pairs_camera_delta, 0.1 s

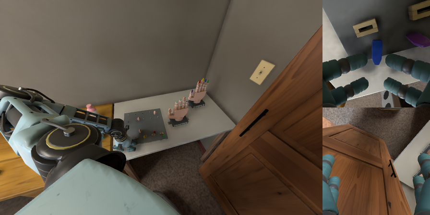R 365 -16 80, 0 70 71, -78 -45 44, 112, tips 19 -66 131, 19 66 131, -19 66 131, -19 -66 131. L -208 252 659, 0 71 70, 99 7 -8, 20, tips 19 18 109, 19 -18 109, -19 -18 109, -19 18 109. Base. Head 39 46. Camera 651, 0 -70 -71

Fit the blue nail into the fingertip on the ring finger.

R: position x=+0 y=+0 z=+0 rotation rx=+0.0 ry=+0.0 rz=+0.0 | L: position x=+1 y=+1 z=+2 rotation rx=+0.1 ry=+0.0 rz=+0.0 grip=+1 thumb thumb_x=+0 thumb_y=+0 thumb_z=+0 index index_x=+0 index_y=+0 index_z=+0 middle middle_x=+0 middle_y=+1 middle_z=-1 ring ring_x=+0 ring_y=+0 ring_z=-1 | base forward=+0 left=+0 turn_left=+0.0 | head pan=-0.1 tilt=+0.0
